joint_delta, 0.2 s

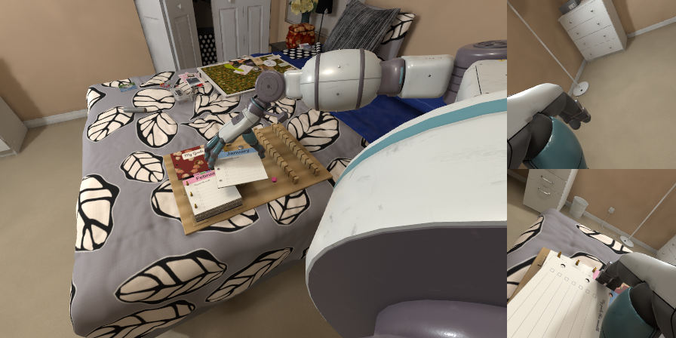R joints -41 78 61 115 106 -48 -40, 519 -511 801, -1 3 -100, 72 69 1, 119, tips 21 -26 145, 30 140 147, 6 139 150. L joints 91 44 -23 104 49 -104 27, 788 338 1074, 0 0 -100, -100 0 0, 119, tips 22 14 152, 30 -130 154, 6 -130 154. Torso joints 346. Base. Head -60 45. Camera 202 -71 1298, 35 -61 -71, -87 -50 0

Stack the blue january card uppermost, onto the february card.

R499587478487537528477500t499506502i500491504m500495501 L499500501500501500500500 B500500500 E501500
